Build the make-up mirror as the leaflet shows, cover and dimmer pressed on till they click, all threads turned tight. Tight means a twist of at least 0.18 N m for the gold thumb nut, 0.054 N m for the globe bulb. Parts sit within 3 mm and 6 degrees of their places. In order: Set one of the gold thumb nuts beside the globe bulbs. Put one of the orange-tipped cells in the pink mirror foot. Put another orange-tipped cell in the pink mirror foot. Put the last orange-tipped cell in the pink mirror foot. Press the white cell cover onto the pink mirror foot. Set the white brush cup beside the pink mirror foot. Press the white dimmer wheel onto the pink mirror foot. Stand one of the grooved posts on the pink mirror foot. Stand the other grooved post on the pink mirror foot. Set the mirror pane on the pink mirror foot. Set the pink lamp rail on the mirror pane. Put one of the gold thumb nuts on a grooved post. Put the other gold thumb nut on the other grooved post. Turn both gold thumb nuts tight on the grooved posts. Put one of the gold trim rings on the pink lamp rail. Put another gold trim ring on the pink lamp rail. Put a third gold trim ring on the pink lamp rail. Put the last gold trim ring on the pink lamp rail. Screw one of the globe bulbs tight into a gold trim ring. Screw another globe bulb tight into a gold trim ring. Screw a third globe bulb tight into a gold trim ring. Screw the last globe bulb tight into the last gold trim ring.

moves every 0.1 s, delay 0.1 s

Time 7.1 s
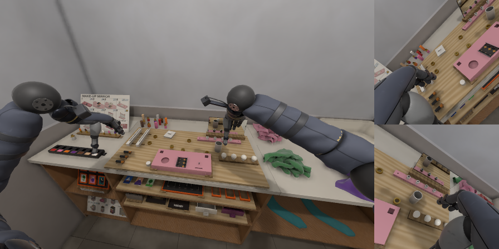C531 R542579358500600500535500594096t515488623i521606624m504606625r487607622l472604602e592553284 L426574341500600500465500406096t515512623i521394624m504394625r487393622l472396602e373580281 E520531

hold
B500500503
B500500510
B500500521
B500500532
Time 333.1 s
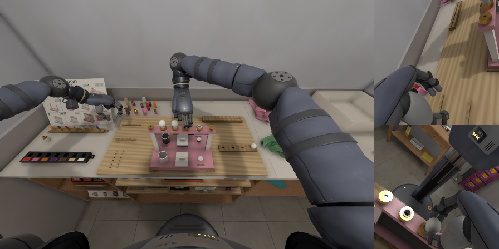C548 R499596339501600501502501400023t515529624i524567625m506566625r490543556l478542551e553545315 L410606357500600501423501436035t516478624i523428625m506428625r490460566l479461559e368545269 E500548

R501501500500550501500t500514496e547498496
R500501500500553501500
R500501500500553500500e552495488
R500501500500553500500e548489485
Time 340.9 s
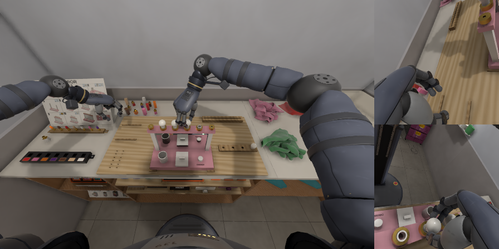C548 R499597339501600500419501441022t515529624i524566625m506566625r490541558l479540552e583543310 L410606357500600501423500436035t516478624i523428625m506428625r490460566l479461559e368545269 E500548

R500500500500551501500
R500500500500548501500e522466482
R500500500501543501500t501512497r500501499l500501499
R499500499501536501500e495450485
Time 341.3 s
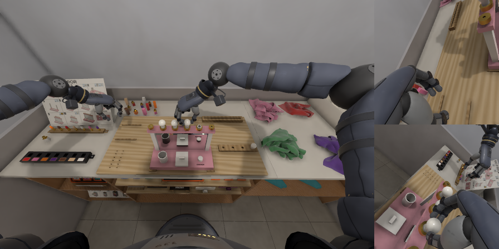C548 R499597339501600500400501502022t515528624i524565624m506565625r490541557l478541552e592534305 L410606357500600500423500436035t516478624i523428625m506428625r490460566l479461559e368545269 E500548

R499500500500532501500
R499500500500530500500t501511497i499495499m500493498r499501499e469443484
R499500500500527500500t501507498i499497499m500495498
R500500500499525501500
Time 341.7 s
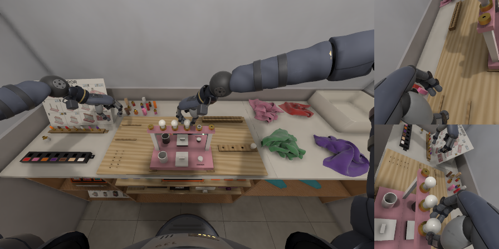C548 R499597339500600501416500554022t515528624i524565625m506565625r490542556l478542551e581507297 L410606357500600500423500436035t516478624i523428625m506428625r490460566l479461559e368545269 E500548

R500500500499524501500e477478491
R500500500500524500500m500496499e495500501
R500500501500531500500e505517512
R500500502500542501500t501510498i499496500m500495499e496517515
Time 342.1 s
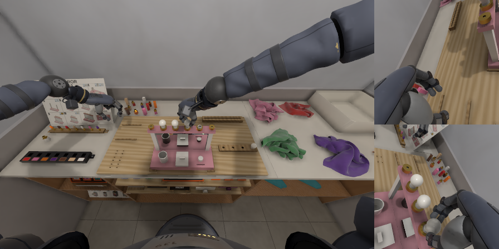C548 R499597339500600500436500576023t515527624i523565624m506565625r490543556l478542551e576502295 L410606357500600501423501436035t516478624i523428625m506428625r490460566l479461559e368545269 E500548

R500500502500550501500t501512497i499495499m500493497e478511515
R499500501500553500500t500513497i499494499e473519519
R499500501500554500500t500514496i499493498m500493497e472529523
R500500501500554500500t501514497
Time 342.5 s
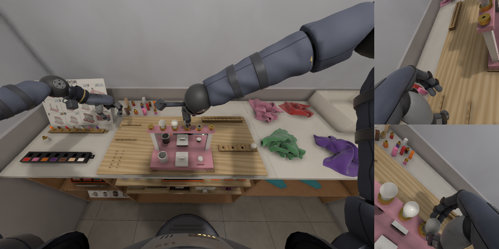C548 R499597339499600500498499600022t515528624i523565625m506565625r490543556l478542551e570509302 L410606357500600501423500436035t516478624i523428625m506428625r490460566l479461559e368545269 E500548

R501500501500549500500t503514497
R500500500500541500500
R500500499499528500500
R501500500499513500500
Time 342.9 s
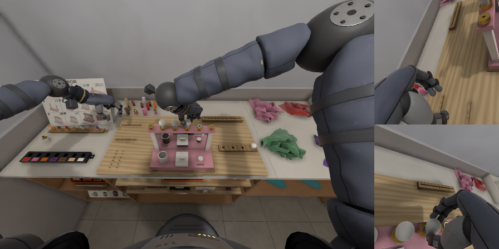C548 R499597339499600501563499577022t514528624i523564625m506565625r490543556l478542551e556516307 L410606357500600501423500436035t516478624i523428625m506428625r490460566l479461559e368545269 E500548

hold
Rt502509498i499496499m500495499
Rt502511497i499495499
Rt501506499i500498499m500497499
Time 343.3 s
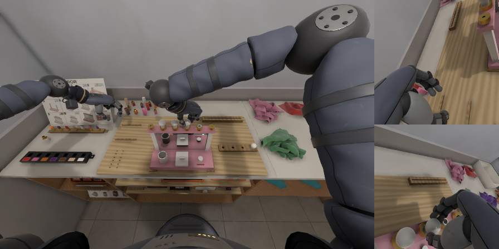C548 R499597339500600500572500570022t514527624i523565625m506565625r490543556l478542551e553517307 L410606357500600501423500436035t516478624i523428625m506428625r490460566l479461559e368545269 E500548

Rt500501500i500499500m500500499
Rt500499500i500501500m500501500
R500500500500499500500t500498500i500503500m500503500
R500500500500490500500
R500500500500476500500i500501500
R501500500500462500500e530494496
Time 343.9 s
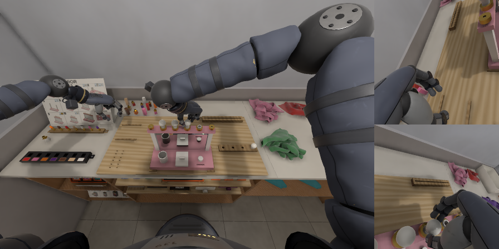C548 R499597339500600500564500577028t514524624i524568625m506568625r490543556l478542551e555516307 L410606357500600501423500436035t516478624i523428625m506428625r490460566l479461559e368545269 E500548

R501500499500453500500
R501500499500448500500e547500493
R501500499500446500500
R501500500500447500500e549509490
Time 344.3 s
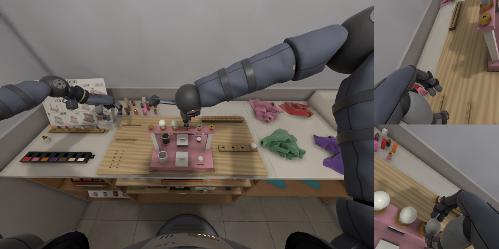C548 R499597339500600500490500599029t514524624i524567625m506568625r490543556l478542551e575516304 L410606357500600501423501436035t516478624i523428625m506428625r490460566l479461559e368545269 E500548

R501501500500449501500
R500500499500453501500e529504490
R501500499500460501500r500499501l500499501
R500499500501466501500m500501500r500499502
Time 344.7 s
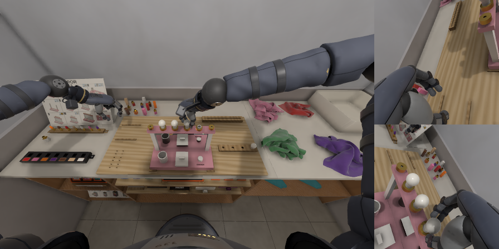C548 R499597339500600500434500575028t514524624i524567625m506568625r490543556l478542551e586519301 L410606357500600501423500436035t516478624i523428625m506428625r490460566l479461559e368545269 E500548

R499500501500468501500r500500503l500500502
R500499501500467500500r500500502l501500501e516542508
R501500501500466500500i500501500r500499504l500500503e515557511
R502501501500465500500l500500502e507559511
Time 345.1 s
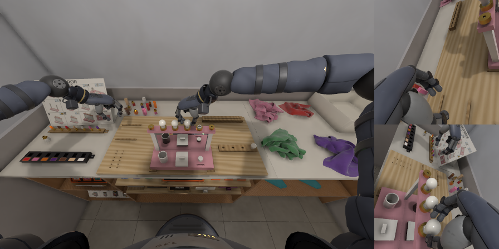C548 R499597339500600500407500536029t514524624i524567625m506569625r490542559l478541553e593528302 L410606357500600501423501436035t516478624i523428625m506428625r490460566l479461559e368545269 E500548

R501500500501458500500r500499504l500500503e493558513
R500501499501451500500i500501500r500499503
R500500500501447500500r500500502
R499500501501446500500r500500502l501500501
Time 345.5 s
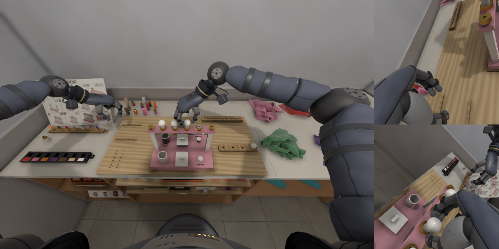C548 R499597339500600500404500473030t514524624i524569625m506569625r490540563l478541556e591551307 L410606357500600501423500436035t516478624i523428625m506428625r490460566l479461559e368545269 E500548

R500500500500445499500e450503517
R500500500500445499500e448493514
R500499500501446499500r500500501l500499501
R500500500502447499500e449487506 Le500499500
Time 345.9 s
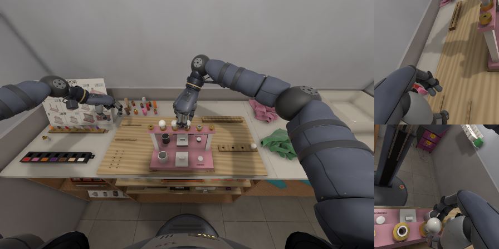C548 R499598339499600500452499412030t514524624i524569625m506569625r490540565l478541557e572554314 L410606357500600501423500436035t516478624i523428625m506428625r490460566l479461559e368545269 E500548

R500500501501453499500e457483502
R500499501501462499500l500500501e466479500
R501499501501477499500
R501499500501491499500t501500500
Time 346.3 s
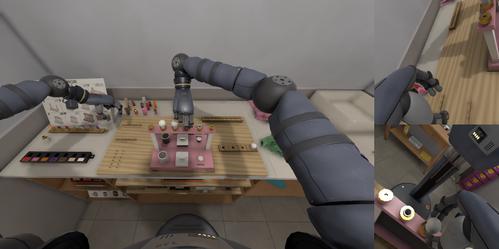C548 R499597339499600500513500401030t514524624i524569625m506569625r490540565l478540558e554548316 L410606357500600501423500436035t516478624i523428625m506428625r490460566l479461559e368545269 E500548

Rl501499501
hold
Rt500503500i500499500m500498500
R500500500t500505500i500497500m500495500
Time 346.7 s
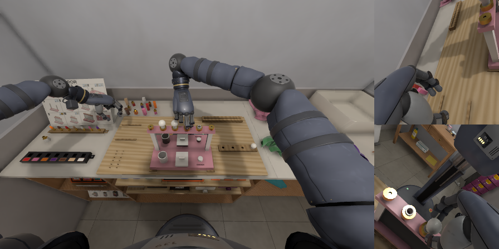C548 R499597339499600500516500401029t515525624i524569625m506569625r490540566l479539559e552547315 L410606357500600501423500436035t516478624i523428625m506428625r490460566l479461559e368545269 E500548

Rt500505500
Rt500502500i500497501m500501500
Rt500499500i500497501m500501500
R501500500500501500500t500501499i500498500m500499499
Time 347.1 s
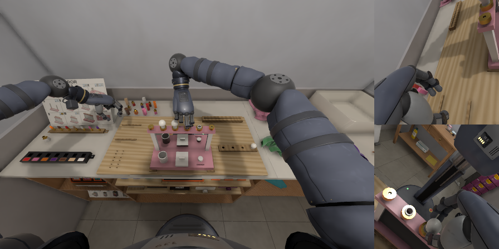C548 R499597339499600500516500401025t515527625i524566626m506568626r490540566l479539559e552547316 L410606357500600501423500436035t516478624i523428625m506428625r490460566l479461559e368545269 E500548

R501500500500503500500t500507499m500495499e502497500
R500500500500514500500t501513497i499497498m500493498r500500497l500500498e509497500
R500500500500529500500t501513497i499496498l501500497
R501500500500541501500i499495499m500493498r500500497
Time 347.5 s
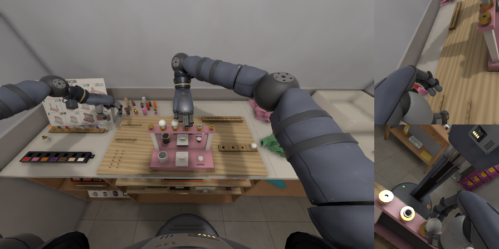C548 R500597339500600501502501400022t515529624i524566625m506567625r490540564l479539558e554546316 L410606357500600501423500436035t516478624i523428625m506428625r490460566l479461559e368545269 E500548

R501500500500549501500i499494499r500500497l501501498e546500496
R500500499500553500500t501512497m500492498l500500498
R500500499500554500500t501514496i499493498m500492497r500500497l500500498e552494488
R500500500500554501500t501515496i499493498m499491497l500500498
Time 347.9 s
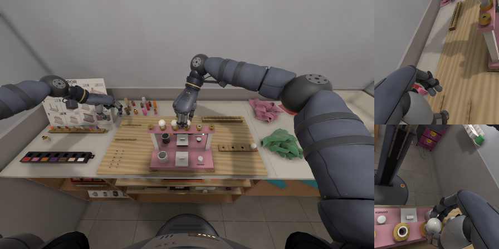C548 R499597339501600501435501424022t516529624i524565625m507566626r490540561l479540555e571546314 L410606357500600501423500436035t516478624i523428625m506428625r490460566l479461559e368545269 E500548

R500500500500554501500t501516495r500501497l500501498e544483482
R500500500500551501500l500501498
R499500500500548501500r500501498l500501498e525469482
R499500500500543501500e510458484
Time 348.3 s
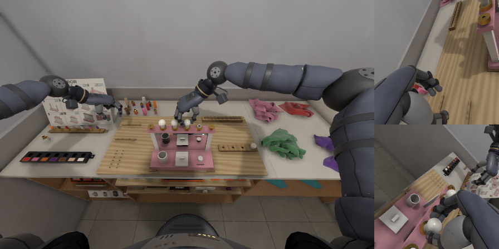C548 R499597339500600500400500490021t516530624i524565625m506566625r490541558l478541552e590539307 L410606357500600501423500436035t516478624i523428625m506428625r490460566l479461559e368545269 E500548

R499500500500537501500
R499500501500532501500r500501499l500501499e487452487
R499500501500530500500
R500500501500528500500
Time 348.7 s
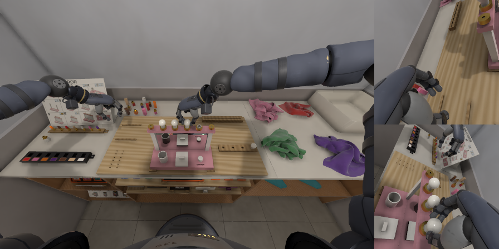C548 R499597339499600501409499542021t516529624i524565625m506566625r490541556l478542551e590521301 L410606357500600501423500436035t516478624i523428625m506428625r490460566l479461559e368545269 E500548

R500500501500527500500t500515496r499502499e472465489
R500500500499526500500e486487497
R500500501499526501500e498505504
R500501502500533501500e501517511
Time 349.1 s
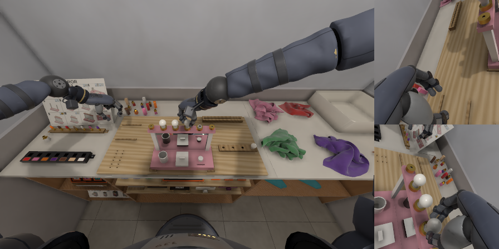C548 R499597339500600500435500576021t515529624i524565625m506566626r490543556l478542551e580507297 L410606357500600501423501436035t516478624i523428625m506428625r490460566l479461559e368545269 E500548

R501500502500544500500
R500500502500552500500
R500501502500554500500e462507515
R500500501500554500500e466522520
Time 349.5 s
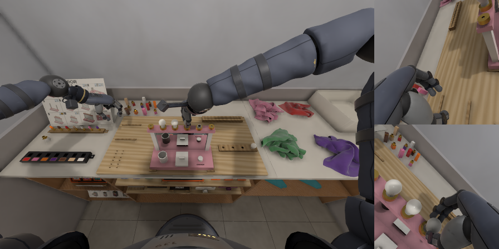C548 R499597339499600500490500600021t516529624i524565625m505566625r489543556l478542551e574510301 L410606357500600501423500436035t516478624i523428625m506428625r490460566l479461559e368545269 E500548

R501500501500554500500
R502501501500549500500
R501501500500540500500
R501500500499526500500
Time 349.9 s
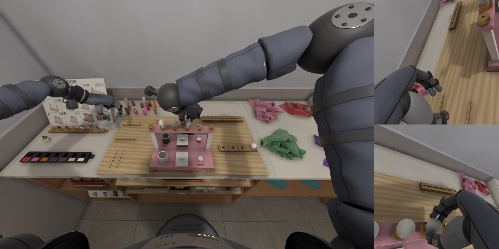C548 R499597339499600501559500580021t516529624i524565625m505565625r489543556l478542551e559516307 L410606357500600501423500436035t516478624i523428625m506428625r490460566l479461559e368545269 E500548

R502500500499512500500
hold
hold
Rt499515495m501494497
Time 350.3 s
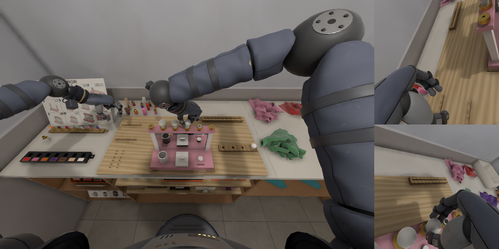C548 R499597339499600501572500569021t515529625i524565625m505565625r489543556l478542551e554518308 L410606357500600501423500436035t516478624i523428625m506428625r490460566l479461559e368545269 E500548

Rt500507498i499497499m500497499
R502500500500499500500t500499500i500501500m499500500
R502500500500498500500t500499500i500502500m499501500
R501500500500495500500t500498500i500503500m500503500
R501500500500483500500t500498500i500504500m500504500e511494497
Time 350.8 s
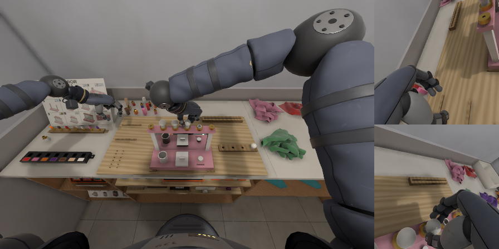C548 R499597339500600501571500571026t516526625i524566625m505566625r489543556l478542551e554518308 L410606357500600501423500436035t516478624i523428625m506428625r490460566l479461559e368545269 E500548

R500500500500469500500i500502500
R501500500500457500500
R501500499500450500500e544497493
R501500499500447500500
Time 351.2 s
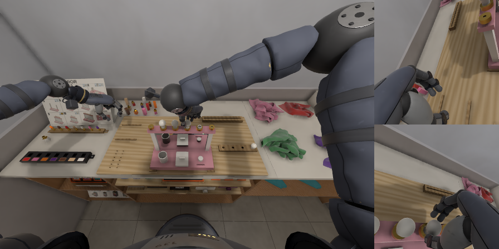C548 R499598340500600501538500593031t516523625i524569625m505569625r489543556l478542551e563516307 L410606357500600501423501436035t516478624i523428625m506428625r490460566l479461559e368545269 E500548

R501500499500446500500
R500501499500448500500e546510490
R500500500500450500500m501500500r500499502l500499501e534504489
R500499500500456500500r500498506l501498505e523501491
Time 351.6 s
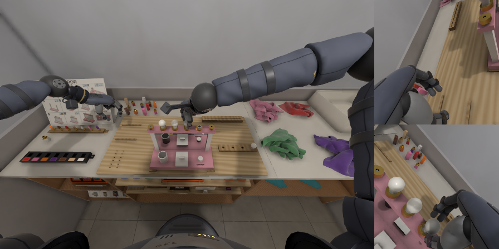C548 R499598339500600500462500593031t516524625i524569625m505570625r489543556l478542551e582518303 L410606357500600501423500436035t516478624i523428625m506428625r490460566l479461559e368545269 E500548

R500499500500463501500r500499504l501499504
R500500500500468501500i500501500r501497504l501498504
R500500501500468501500r501498504l501498503e517533505
R500499501500467501500l501499503e518551509
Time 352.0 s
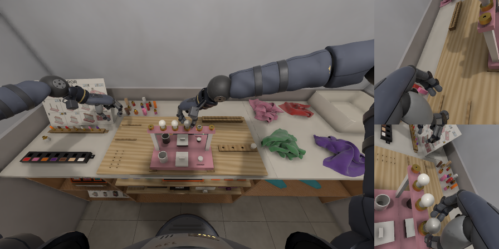C548 R499598339500600500418500557031t516524625i524569625m506570625r490541561l478540555e591521301 L410606357500600501423501436035t516478624i523428625m506428625r490460566l479461559e368545269 E500548

R501500500500466500500r500500502e513559510
R501500500501464500500r500500502l500500502e501557511
R500501500501456499500e487549513
R500501500500449499500r499501501l500500501
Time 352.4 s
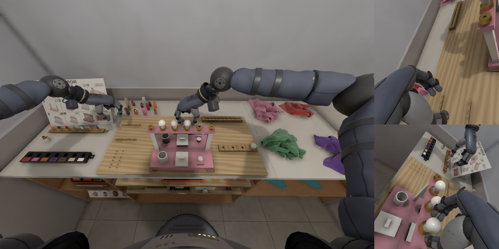C548 R499597339500600500401500511031t516524625i524570625m506570625r491539565l479539558e595544305 L410606357500600501423500436035t516478624i523428625m506428625r490460566l479461559e368545269 E500548

R500500500500446500500
R499499501500446500500
R500500500501446500500e449498517
R500500500501445499500e447491512
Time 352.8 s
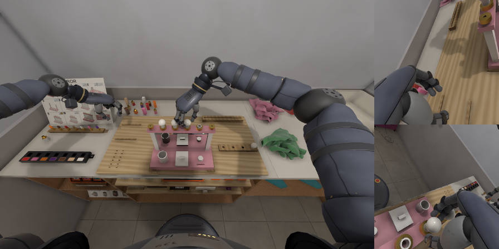C548 R500597339499600500420499439031t516524625i524570625m506569625r490540566l479539559e581554312 L410605357500600501423500436035t516478624i523428625m506428625r490460566l479461559e368544269 E500548

R500500500501445499500
R500500500501449499500e451489505 Le500500500
R500500501501457499500e460479502
R500499501502468498500e471475499
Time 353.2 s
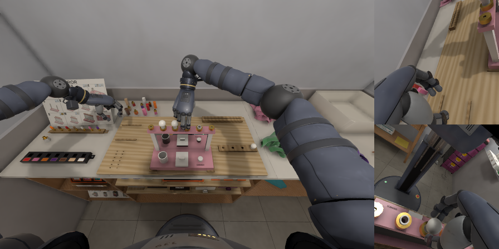C548 R500598339498600499486499401031t516524625i524570625m506570625r490540566l479539559e560552316 L410607357500600501423500436035t516478624i523428625m506428625r490460566l479461559e368545269 E500548

R501499500501483499500
R501499500
hold
hold
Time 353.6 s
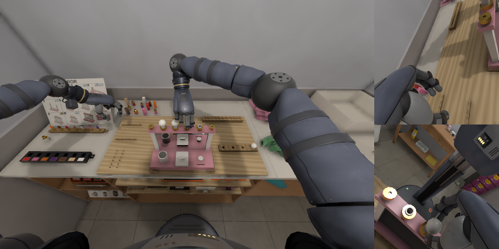C548 R499597339499600500516500401031t516524625i524570625m506570625r490540566l479539559e552546316 L410606357500600501423500436035t516478624i523428625m506428625r490460566l479461559e368544269 E500548

hold
Rt499503500i500499500m500498500
R500500499t499506500i500496500m500495500
R500500499t500506500i500496500m500495500
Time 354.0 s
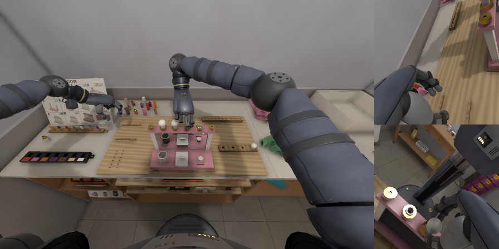C548 R500597339499600500516500401030t515524625i524570625m506569625r490540566l479539559e552546315 L410606357500600501423500436035t516478624i523428625m506428625r490460566l479461559e368544269 E500548

Rt500505500i500496500m500497500
R500500500500501500500t500500499i500496500m500500499
R500500500500504500500t500507498i500498499m500496498
R500500500500516500500t501513496i499496498m500493497r500500498l500501498
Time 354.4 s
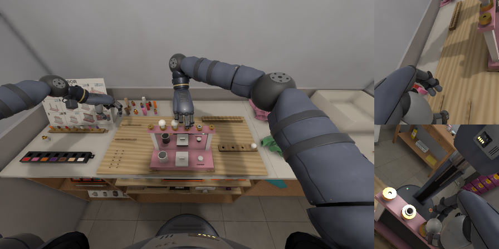C548 R499597339500600500515500401024t515527625i524565626m506567626r490540566l479539559e553546316 L410606357500600501423500436035t516478624i523428625m506428625r490460566l479461559e368544269 E500548

R500500500500529500500i499497499m500493498r500500497l501500497e523502500
R501500500500540500500i499496499l501500497
R501500499500546500500i499495499r500500497l501501497e543497496
R500500499500549501500r500500497l501500498
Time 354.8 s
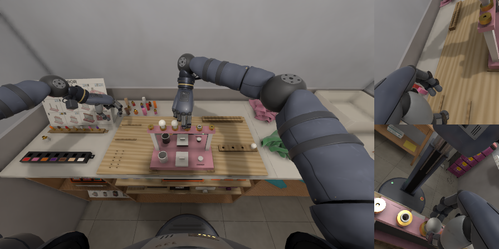C548 R499598339500600500478500403022t515529624i524566625m506566625r490540563l479539557e561547315 L410606357500600501423500436035t516478624i523428625m506428625r490460566l479461559e368544269 E500548

R500500500500550501500t501513497i499494499m500493498l500500498
R500500500500550501500t501514496m500492497r500501497l500500498e547491486
R500500500500550500500t500511497i499496499m500494498l500500498
R499500500500550500500t500512497i499495499r500501497l500501498
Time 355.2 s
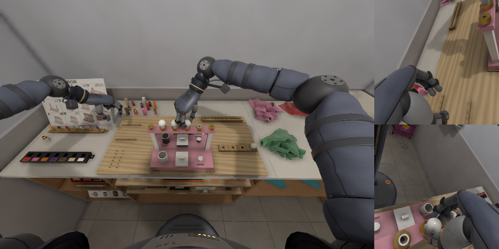C548 R499598339500600500418500442022t516529624i524566625m506566625r490540560l479540554e581544311 L410606357500600500423500436035t516478624i523428625m506428625r490460566l479461559e368544269 E500548

R499500500500549501500t500514497m500493498r500501498e528472482
R499500500500545501500t500516495i499494498l500501499
R499500500500541501500i499493498m500492497r500501499l500501499
R499500500500536501500r500501499e488447486
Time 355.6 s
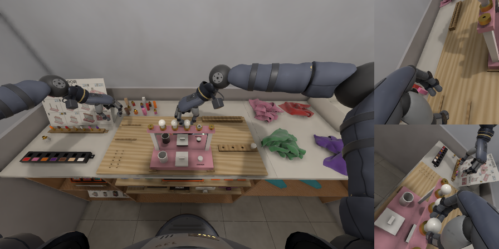C548 R499598339500600500400500509022t515529624i524566625m506566625r490541557l478541552e592533304 L410606357500600501423500436035t516478624i523428625m506428625r490460566l479461559e368544269 E500548

R498500501500531500500l500501499
R499499501500527500500t500513497i499495499m500493498r500501499
R500499500500525500500t500511497i499496499m500494498e478469490
R500500500499527500500e490491498
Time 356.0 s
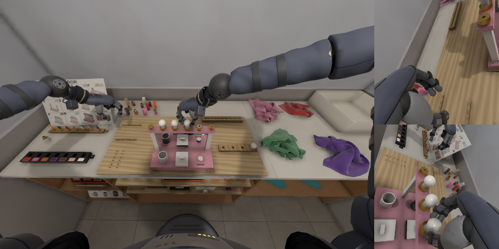C548 R499598339500600501415500553022t515529624i524565625m506566625r490542556l478542551e584512298 L410606357500600501423500436035t516478624i523428625m506428625r490460566l479461559e368545269 E500548

R500500501499532500500e500511507
R500500502500535501500t501512497e498515511
R500500502501540501500t501514497i499495499m500493498
R499500501500545500500t501515496i499494498m500492497
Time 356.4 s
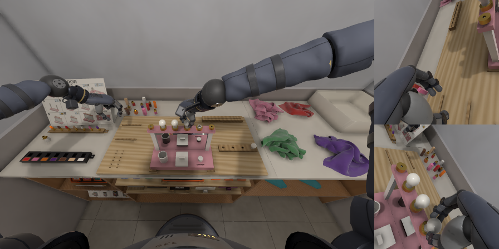C548 R499598339500600500446500584022t515529624i523566625m506566625r490543556l478542551e582512300 L410606357500600501423500436035t516478624i523428625m506428625r490460566l479461559e368544269 E500548

R499500501500549500500t499511497i500495499m500494498
R500500501500550500500t500513497e464511514
R500500501500547500500t501515496i499494498m499493497e469519516
R501500501499541500500t504517495m499491497
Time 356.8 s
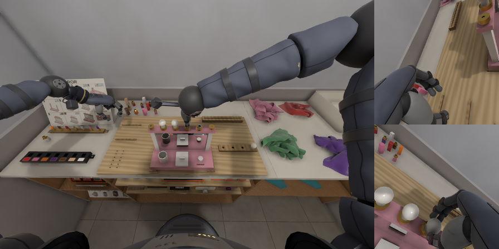C548 R499598339499600501521499598022t513529624i524565625m507566626r490543556l478542551e566516306 L410606357500600501423501436035t516478624i523428625m506428625r490460566l479461559e368544269 E500548

R502500501500537500500
R502500500500536500500t507517495
R500500500500527500500m500493497
hold
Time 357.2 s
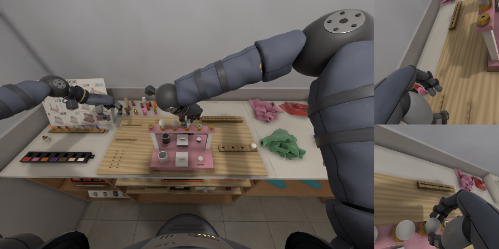C548 R499598339499600501564500577021t511529624i524565625m506565625r490543556l478542551e556519308 L410606357500600501423500436035t516478624i523428625m506428625r490460566l479461559e368545269 E500548

R501500501499503500500
Rt508516495i498493498
Rt508515496
Rt504507498i499497499m500497499
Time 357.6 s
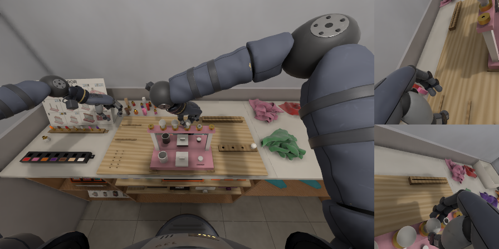C548 R499598339500600500572500570022t511529624i524565625m506565625r490543556l478542551e554519309 L410606357500600501423500436035t516478624i523428625m506428625r490460566l479461559e368545269 E500548

Rt499500500i501500500m500501500
Rt500499500i500502500m500502500
R500499500t500498500i500503500m500503500
R500493500t501497500i500504500m500504500
R501485500t502491500i500509500m500508500r500498502l500499502
R516482501500495500500t503492500i500506501r500499504l500499503e520486492
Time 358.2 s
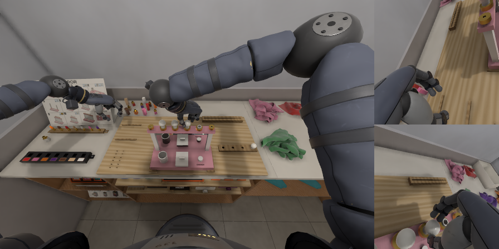C548 R499596339500600500572500570030t511524624i524569625m506570625r490543556l478542551e554519308 L410606357500600501423500436035t516478624i523428625m506428625r490460566l479461559e368545269 E500548

R538484501500488500500t503495500i499504501r500497505l501498506e546484488
R557490502500482500500t502499500r500499506l501499504e567489484
R566496503500479500500l500500502e578497478
R568501503500478500500r500501503l500500502e580505471
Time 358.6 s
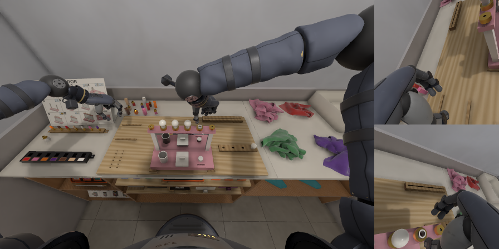C548 R517590340500600500557500582042t514518624i524575626m506575625r490540562l478540556e572513304 L410606357500600501423501436035t516478624i523428625m506428625r490460566l479461559e368545269 E500548

R566503503500478500500r500500502e580512463
R564507502500478500500r500500502e576520457
R563514502500477500500t501500500l500500501e571531452
R561523502500477500500e565547451
